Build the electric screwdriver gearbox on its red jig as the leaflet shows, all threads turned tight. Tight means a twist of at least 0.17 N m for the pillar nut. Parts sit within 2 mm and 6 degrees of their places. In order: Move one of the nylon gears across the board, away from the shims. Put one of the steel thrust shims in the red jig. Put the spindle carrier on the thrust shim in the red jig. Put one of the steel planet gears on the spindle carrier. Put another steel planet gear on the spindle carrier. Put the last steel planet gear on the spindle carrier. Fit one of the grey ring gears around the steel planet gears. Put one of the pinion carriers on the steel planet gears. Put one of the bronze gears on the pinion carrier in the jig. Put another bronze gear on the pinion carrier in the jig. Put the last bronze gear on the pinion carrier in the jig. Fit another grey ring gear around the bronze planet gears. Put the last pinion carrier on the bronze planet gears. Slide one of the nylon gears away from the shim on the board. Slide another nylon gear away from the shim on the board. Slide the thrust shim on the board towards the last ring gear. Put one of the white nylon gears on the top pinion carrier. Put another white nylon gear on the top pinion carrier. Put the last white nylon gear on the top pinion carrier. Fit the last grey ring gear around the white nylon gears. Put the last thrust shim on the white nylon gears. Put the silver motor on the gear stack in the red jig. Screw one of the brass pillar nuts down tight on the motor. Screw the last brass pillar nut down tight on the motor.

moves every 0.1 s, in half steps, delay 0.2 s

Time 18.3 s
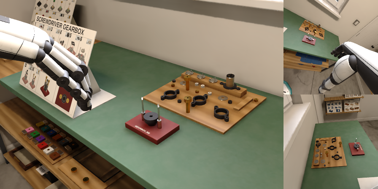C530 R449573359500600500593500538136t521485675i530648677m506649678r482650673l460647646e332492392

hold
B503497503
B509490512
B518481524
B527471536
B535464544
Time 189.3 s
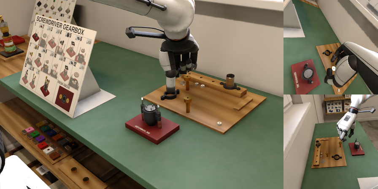C530 R518620455498600494513506599016t524540655i524593657m509562605r486559591l469555583e432521384

R586508558498498496500m500500501r500499501
R583512553500498497500
R576518548500498497500
R556528538497498498500
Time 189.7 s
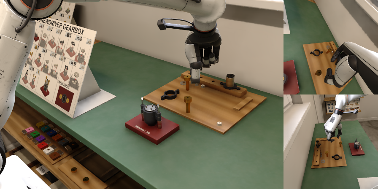C530 R537621468498600491512510599016t524540655i524593657m509561605r486558593l470555585e451532395

R531528522
R513516509
R504504501
hold
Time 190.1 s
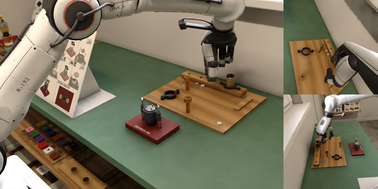C530 R550627476497599488510513599015t524540655i524593657m509561606r486557594l470555585e463545403

hold
hold
hold
R498496499
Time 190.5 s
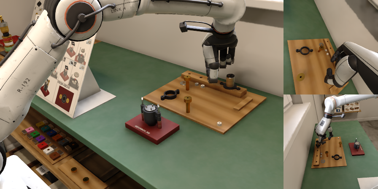C530 R551628476498599488511512599015t524540655i524593657m509561606r486557594l470555585e463545403

R498494499
hold
hold
hold
Rt505503501i499504502m500500501
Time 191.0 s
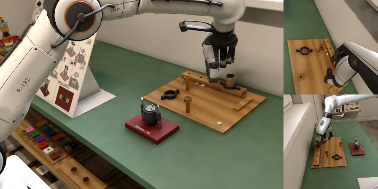C530 R551627476499599489511512599015t524540655i524593657m509561606r486557594l470555585e463545402

Rt535520502i498524510m499501520r500499507l500500502
Rt560545492i501570506m496542565r497513549l499500519
Rt560567472i509591487m496616561r491572576l489531556
Rt529576455i511576472m499643517r489634543l474591551
Rt496564456i512539475m501602477r493623498l474609516
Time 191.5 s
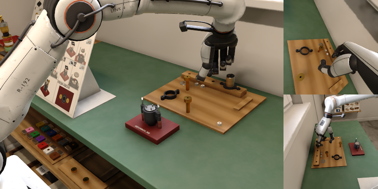C530 R551627476499599489511511599014t561560658i522625668m507566637r486555610l470554591e463545402

Rt485538471i507514487m501540476l483577483
R498498499498500499500t492513488i505502498m500507494r501515488l496527484
Rt494496508i503489511m500464522r501489508l499503497
Rt491482522i503475522m501386518r504424524l504467518
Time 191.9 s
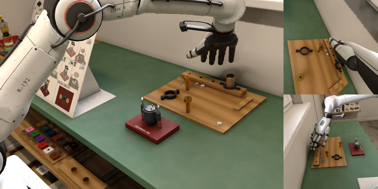C530 R551627476498599489511511599039t585646604i537702639m506710652r476696648l443665630e463545403

Rt478474527i503469524m502355460r508368485l518409508
Rt468473520i502468520m502397420r509381428l525393461
Rt473483510m501464432r504441420l518430432
Rt486492502i499488506l509482448
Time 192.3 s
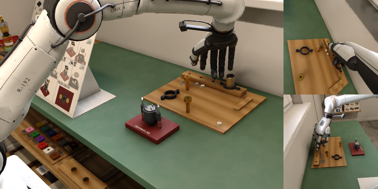C530 R551627476499599488511512599000t567625629i541673664m507568643r484580654l456596646e463545403

Rt497496501m500500490l503501479
Rt500498500m500502493r500502493l501501493
R497508498t500498500i500499500r500502494
R494526498
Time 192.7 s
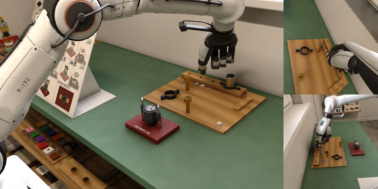C530 R551627476499599488511512599000t547612634i541657672m508556594r486551589l469553580e463545403

R494540501
R496542499
R498534499
R498522499
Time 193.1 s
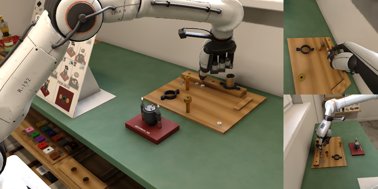C530 R550634477499599488511512599000t547611634i541656672m508557591r486553584l469553577e463545403

R498512499
hold
hold
hold
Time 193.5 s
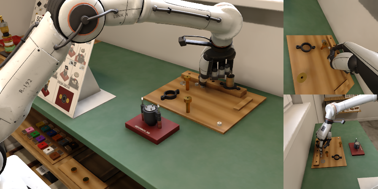C530 R550638477499599488511512599000t547611634i541656672m508557591r486553584l469553577e464546404

hold
R498496499
R498494499
R499494502
R496496505
R498500503
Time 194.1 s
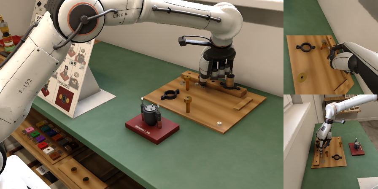C530 R550638477499599488511512599000t547611634i541656672m508557591r486553584l469553577e464546403

R499502502
R498502499
hold
R498498496
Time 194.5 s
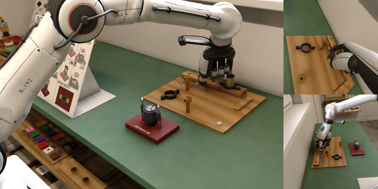C530 R550638477499599488511512599000t547611634i541656672m508557591r486553584l469553577e464547404

R499498494
R500498493
R499500492
hold
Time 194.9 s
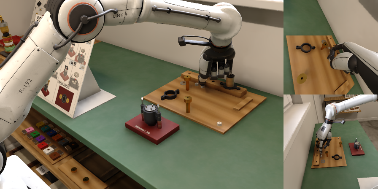C530 R550638477499599488511512599000t547611634i541656672m508557591r486553584l469553577e464546404

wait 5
R498500499
hold
hold
hold
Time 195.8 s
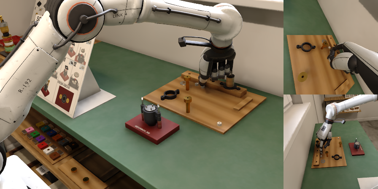C530 R550638476499599488511512599000t547611634i541656672m508557591r486553584l469553577e464546403

R498500489
R499500482
R499498477
R498498479i500498501
R499498477
